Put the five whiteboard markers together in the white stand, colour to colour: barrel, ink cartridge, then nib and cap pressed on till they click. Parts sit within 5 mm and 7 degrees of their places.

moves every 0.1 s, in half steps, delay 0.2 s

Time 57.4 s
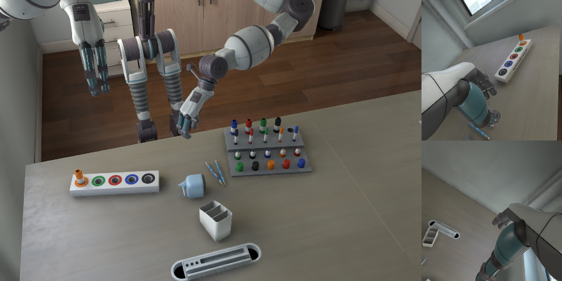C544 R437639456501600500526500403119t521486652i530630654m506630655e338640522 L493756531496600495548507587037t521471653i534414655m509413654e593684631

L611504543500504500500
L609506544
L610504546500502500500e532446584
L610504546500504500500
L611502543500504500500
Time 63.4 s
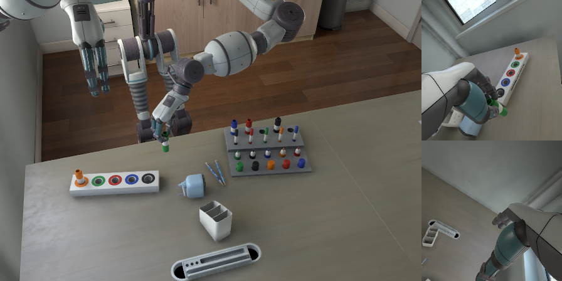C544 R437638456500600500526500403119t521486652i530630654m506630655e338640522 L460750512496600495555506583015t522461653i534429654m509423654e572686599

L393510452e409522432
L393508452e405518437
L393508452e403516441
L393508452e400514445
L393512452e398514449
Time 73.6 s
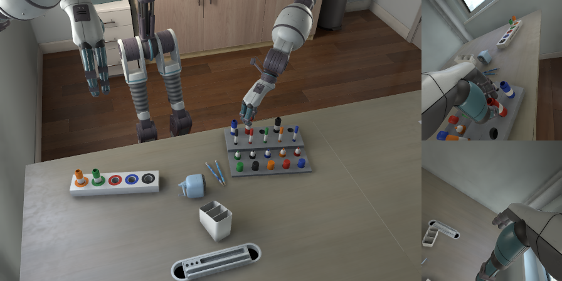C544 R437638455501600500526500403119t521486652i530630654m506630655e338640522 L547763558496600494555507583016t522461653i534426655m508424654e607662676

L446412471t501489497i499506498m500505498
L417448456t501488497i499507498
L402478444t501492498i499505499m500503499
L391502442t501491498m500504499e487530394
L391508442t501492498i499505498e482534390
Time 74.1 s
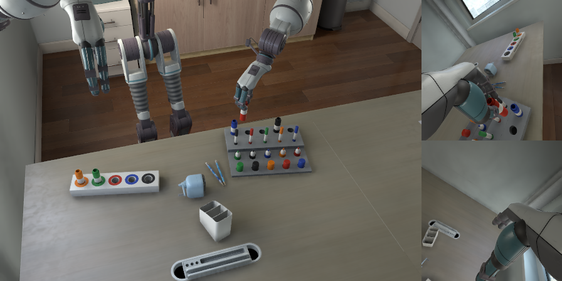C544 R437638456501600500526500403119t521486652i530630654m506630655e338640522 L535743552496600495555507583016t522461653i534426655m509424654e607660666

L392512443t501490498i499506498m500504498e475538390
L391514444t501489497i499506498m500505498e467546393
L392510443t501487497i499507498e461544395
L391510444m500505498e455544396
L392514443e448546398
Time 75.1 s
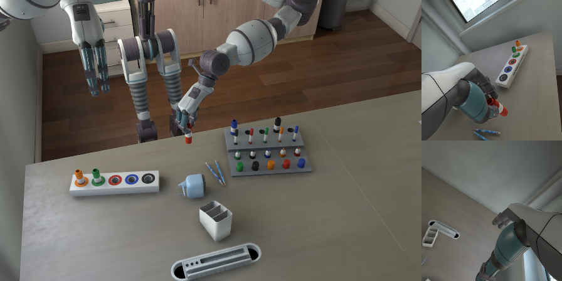C544 R437639456500600500526500403119t521486652i530630654m506630655e338640522 L481748522496600495555506583016t521461653i534426655m509424654e586679613

L391510442e417530415
L392512443e413528420
L392512443e409526425
L394512442e405524430
L393512445e403520434
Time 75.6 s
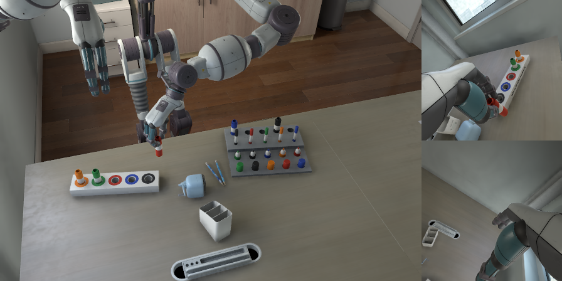C544 R437639456500600500526500403119t521486652i530630654m506630655e338640522 L454751507496600495555506583016t521461653i534426655m509424654e565687591

L393516445e401520438
L396520446e399518443
L405524449e403518453
L430528462e425518472
L459528477e451516486
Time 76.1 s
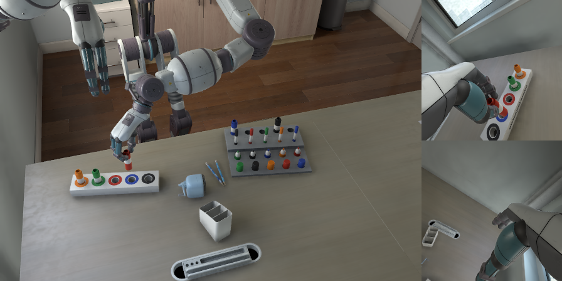C544 R437639456500600500526500403119t521486652i530630654m506630655e338640522 L428755493496600495555506583016t521461653i534426655m509424654e540691576

L484520489
hold
Lt501492497i499505498m500503498
L503500501
hold
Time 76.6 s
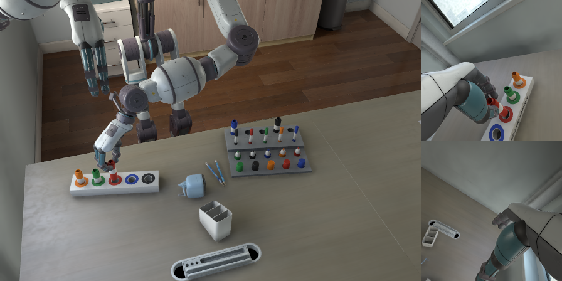C544 R437639456501600500526500403119t521486652i530630654m506630655e338640522 L420760488496600495555507583016t522461653i534426655m509424654e533693574

L500502500m500503499
L500506500499500498500
L500512500501500497500
L500516500
L499518498
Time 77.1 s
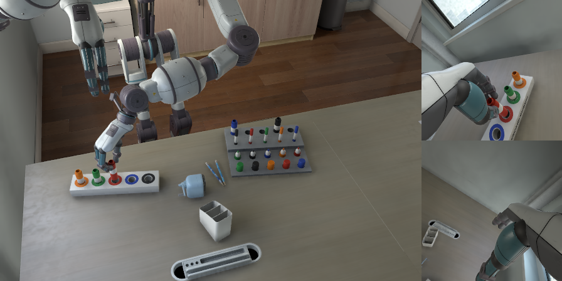C544 R437639456501600500526500403119t521486652i530630654m506630655e338640522 L420760488497600494555507583016t521462652i534426654m509424654e533694574

L500522500
L500526500
L500532500
L500532500
L501526502
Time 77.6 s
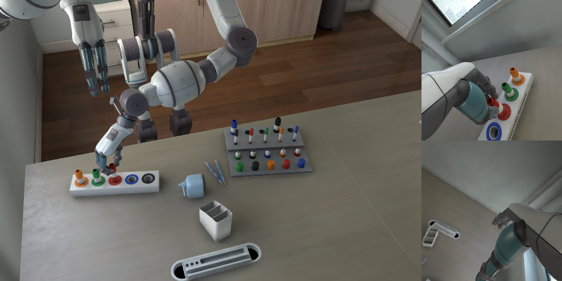C544 R437639456501600500526500403119t521486652i530630654m506630655e338640522 L420766488497600495555506583016t521462652i534426654m509424654e531697575

L500514500
L500506500
hold
hold
Lt501496499i499502499m500502499
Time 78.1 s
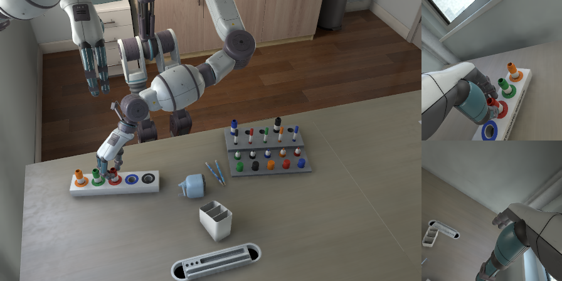C544 R437638456501600500526500403119t521486652i530630654m506630655e338640522 L420770488497600495555506583016t521462652i534426654m509424654e530699576

L500498500t500501500i500501500m500501500
Li500499500m500499500
hold
Lt500500499i500499500m500498500
Lt500501500i500499500m500498500
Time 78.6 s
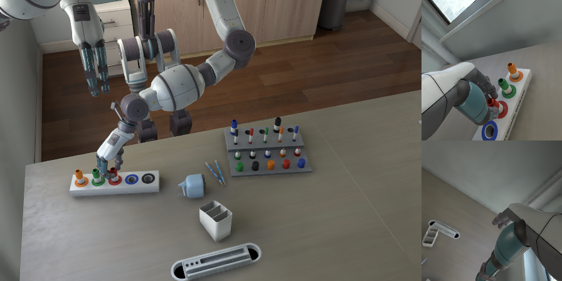C544 R437639456501600500526500403119t521486652i530630654m506630655e338640522 L420770488497600495555506583019t521463653i534425654m509423654e530699576

Lt500505500i500494500m500494500
Lt500508501i500490500m500492500
Lt500506500
Lt500502500
hold
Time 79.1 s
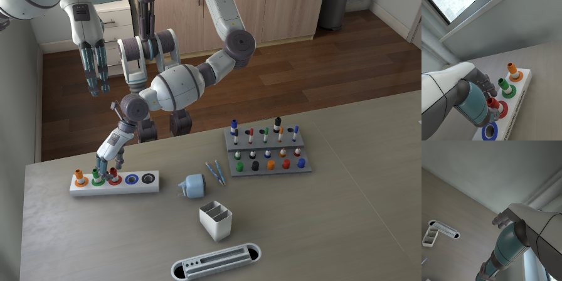C544 R437639456501600500526500403119t521486652i530630654m506630655e338640522 L420770488497600495555506583035t521470653i534415654m509415654e530698576

L500486500
L500462500e511476491
L514438507e529464493
L537424521e554458503
L565434539e581466522
L590458551e597478540
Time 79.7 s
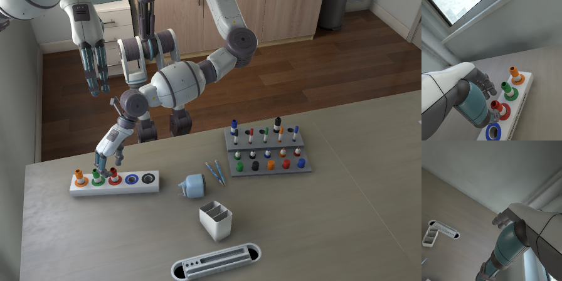C544 R437638455501600500526500403119t521486652i530630654m506630655e338640522 L421762489497600494555506583036t521470653i534414654m509414654e536693575

L603486560e602488555
L607500562e602492565
L604502562e598490570
L604506562e595490574
L604506562e590486577
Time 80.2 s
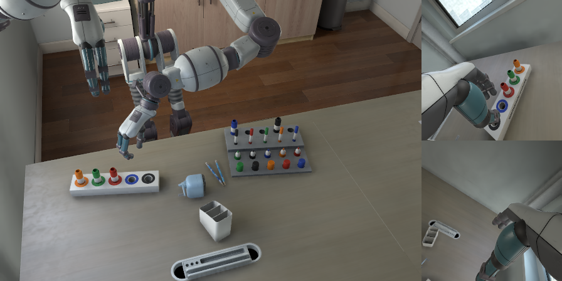C544 R437638456501600500526500403119t521486652i530630654m506630655e338640522 L444754503497600494555507583036t521470653i534414654m509414654e560689589

L607508562e588484581
L607506562e584478586
L605508563e579476590
L604504562e574472593
L604506562501500502500e571470595
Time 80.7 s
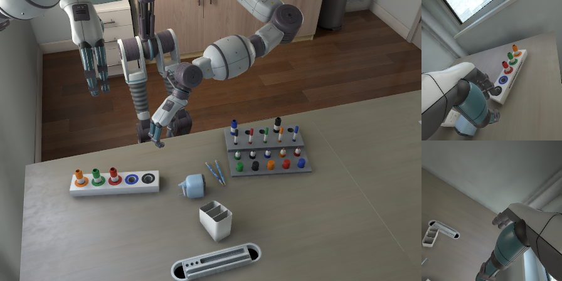C544 R437639456501600500526500403119t521486652i530630654m506630655e338640522 L470756519497600494555507583036t521470653i534414654m509414654e581685610

L604508562e566468598
L606506561e561464599
L606502561e554458599
L604506562e548458600
L604506562e541456600
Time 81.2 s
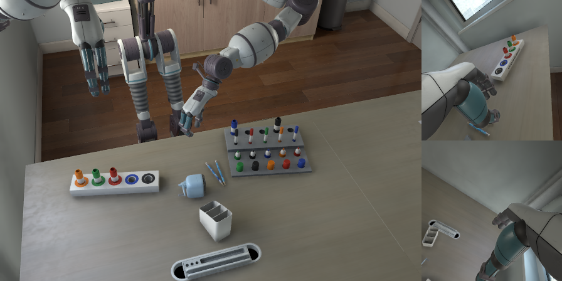C544 R437638456501600500526500403119t521486652i530630654m506630655e338640522 L495756535496600494555507583036t521470653i534414654m509414654e597677635

L603506560e535454599
L601510561e530456595
L599510558e524458589
L584516549
L558520531
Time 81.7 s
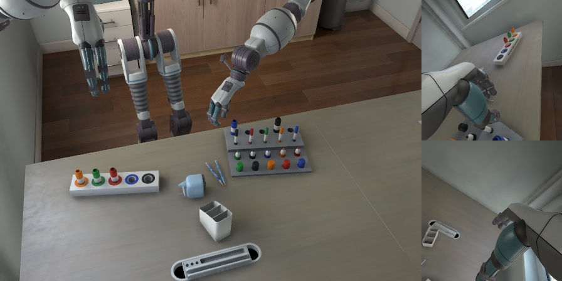C544 R437639456501600500526500403119t521486652i530630654m506630655e338640522 L521758551496600494555507583036t521470653i534414654m509414654e606666660

L530518517
L512512507
hold
hold
hold
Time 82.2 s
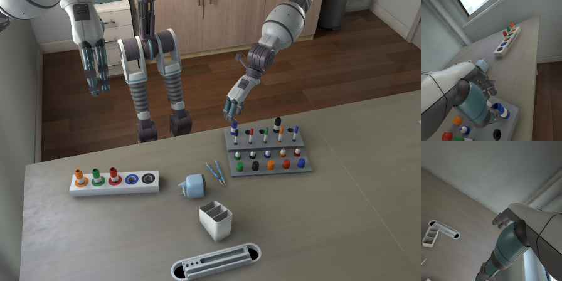C544 R437639456501600500526500403119t521486652i530630654m506630655e338640522 L532762557496600494555507583036t521470653i534414654m509414654e607664667

L500522500t500499500i500501500m500501500
L502542499t500496500i500505500m500504500
L500550500
L500536500i500505500m500504500
L500518500t500497500i500505500m500504500
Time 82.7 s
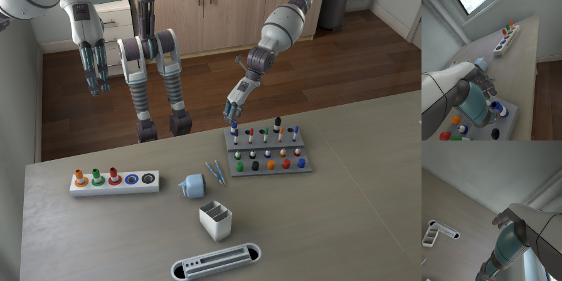C544 R437639456501600500526500403119t521486652i530630654m506630655e338640522 L532767557496600495555507583031t521468653i534417655m509416654e606667666

Li500505500m500504500
Lt500497500i500505500m500504500
L500500500t500497500i500505500m500504500
Li500505500m500504500
Lt500502500i499500500m500501500
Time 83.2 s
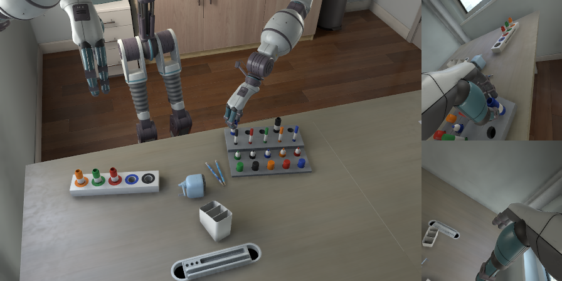C544 R437638456501600500526500403119t521486652i530630654m506630655e338640522 L532770557496600494555507583020t522464653i534425655m509423654e606669665

Lt500496499i499502499m499501499
Lt501490497i499504498m499503498
Lt501486497i499506498m499505498
Li499506498
hold
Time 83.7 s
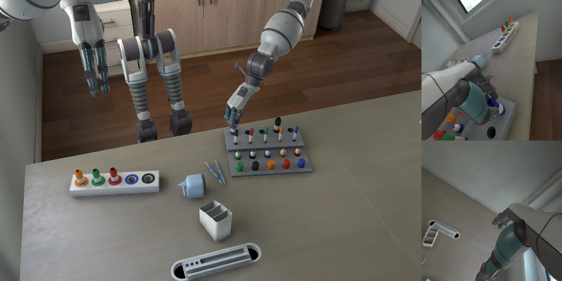C544 R437639456501600500526500403119t521486652i530630654m506630655e338640522 L532771557496600494555507583017t522462652i534427654m509425653e606669665

Li499507498m500505498
hold
L500486500
L500460500
L493430493e506468506
L479410485e507464496
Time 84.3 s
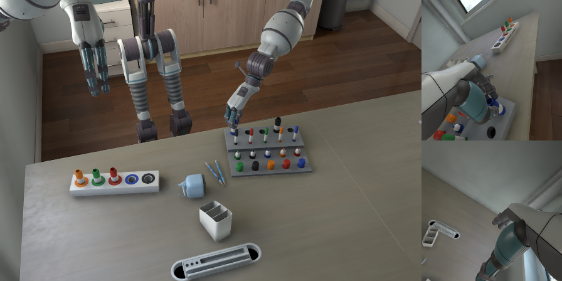C544 R437639456501600500526500403119t521486652i530630654m506630655e338640522 L532769557496600494555507583016t522462653i534427654m509425654e606667666

L453414468e501478468
L426444452e493504433
L407472436e483526404
L399494432e473540391
L398504430e465544390
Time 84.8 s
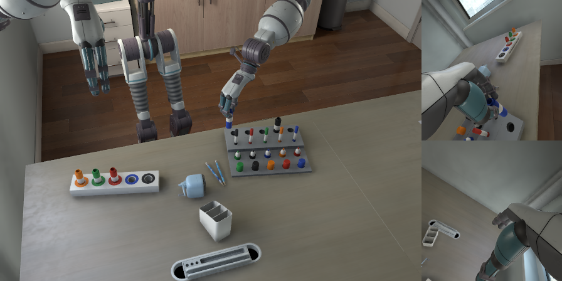C544 R437638456501600500526500403119t521486652i530630654m506630655e338640522 L521751550496600494555507583016t522462653i534427654m509425654e605665655

L398504430e457544389
L397506433e452544393
L398508435e447544396
L399506432e440538399
L398506430e433536400
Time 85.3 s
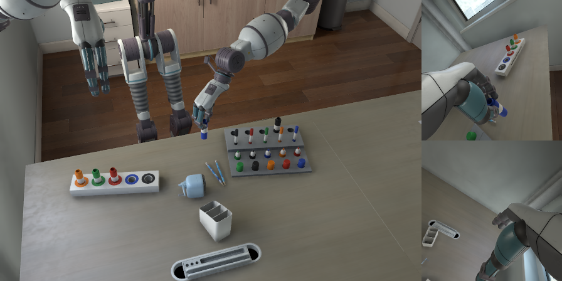C544 R437639456500600500526500403119t521486652i530630654m506630655e338640522 L496752532496600495555506583016t522462653i534427654m509425654e595675627

L397508433e428534403
L396510434e424534408
L397508433e421530410
L399506432e417524415
L399508432e413522420
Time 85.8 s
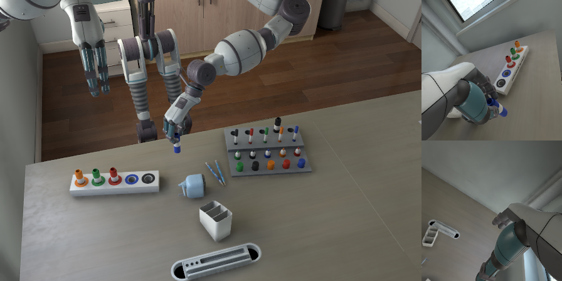C544 R437639456500600500526500403119t521486652i530630654m506630655e338640522 L470754514496600495555506583016t522462653i534427654m509425654e577683602

L399506432e408520424
L400508433e407518429
L404514436t500488497e407518436
L419518445e418516450
L445524462
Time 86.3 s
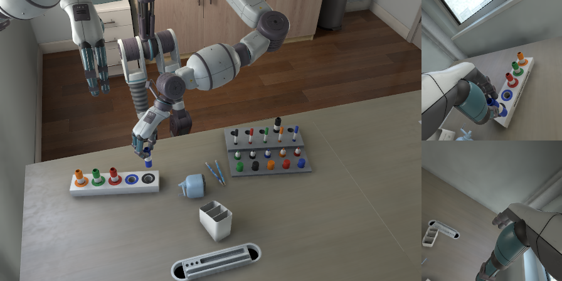C544 R437639456500600500526500403119t521486652i530630654m506630655e338640522 L445756497496600495555506583016t522462653i534427654m509425654e554687583

L473522480
L493514493
L502504499
hold
hold
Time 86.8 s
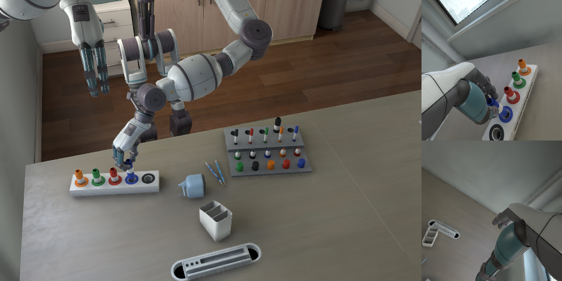C544 R437638456501600500526500403119t521486652i530630654m506630655e338640522 L435760490496600495555506583016t521462653i534427654m509425654e545690578

L500504500
L497508499
L498512501
L498514501
L500520500
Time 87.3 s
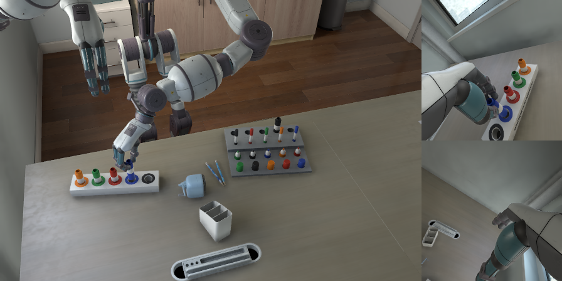C544 R437639456501600500526500403119t521486652i530630654m506630655e338640522 L434761490496600494555507583016t521462653i534427654m509425654e545691579

L500524500
L500530500
L500534500
L500530500
L500518500
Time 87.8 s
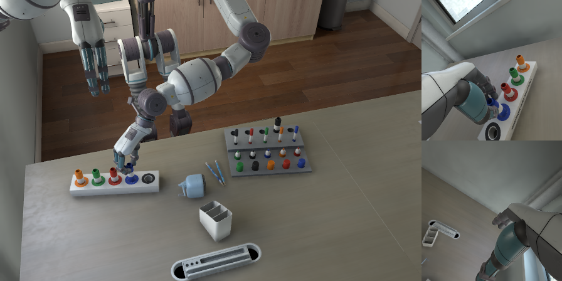C544 R437639456501600500526500403119t521486652i530630654m506630655e338640522 L435767490496600495555507583016t521462653i534427654m509425654e543695580

L500508500
hold
hold
hold
L500500500t501491497i499505498m500503499
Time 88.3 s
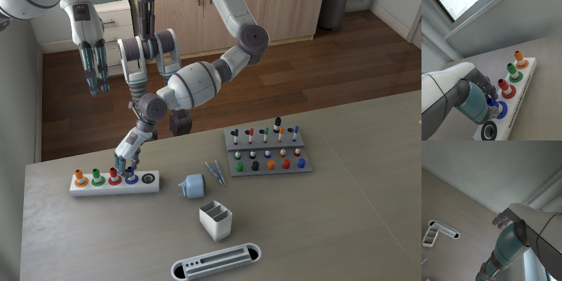C544 R437638456501600500526500403119t521486652i530630654m506630655e338640522 L435770490496600494555507583016t521462653i534427654m509425654e543696580

Lt500497500i500502500m500501500e501492494
Lt500501500i500499500m500499500
hold
Li500499500m500499500
Lt500501500i500499500m500499500
Lt500503500i500497500m500497500
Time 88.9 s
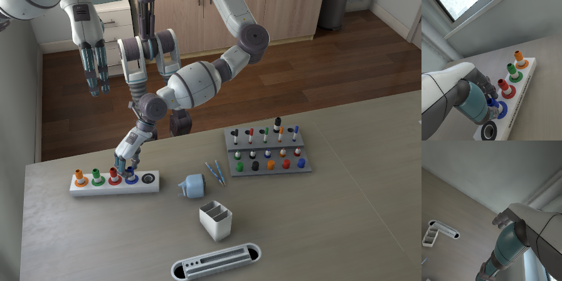C544 R437639456501600500526500403119t521486652i530630654m506630655e338640522 L435770490496600494555507583019t521463653i534425655m509423654e543695580

Lt500507500i500490500m500492500
Lt501507500i500489500m500492500
Lt501504500
hold
L500484500
L500458500
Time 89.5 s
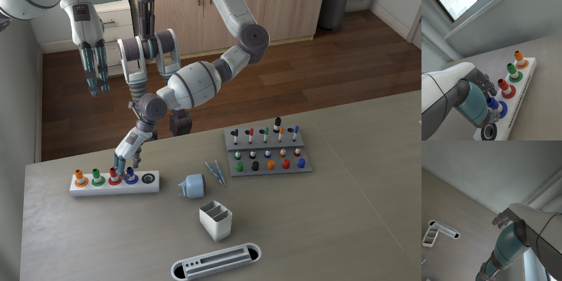C544 R437639456501600500526500403119t521486652i530630654m506630655e338640522 L435770490496600494555507583036t521470653i534414655m509414654e543695580

L515432505
L538418518
L569432534e577454527
L593456545e591462546
L609484551e595474563
